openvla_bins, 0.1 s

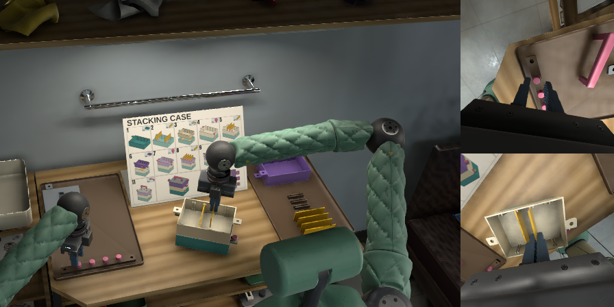R -49 166 1852, -11 77 63, 98 18 -5, 2. L -450 306 1753, -11 76 64, 16 -62 77, 28. Camera 1455, 11 -76 -64

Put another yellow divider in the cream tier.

128 128 128 128 128 128 0 128 128 128 128 128 128 66
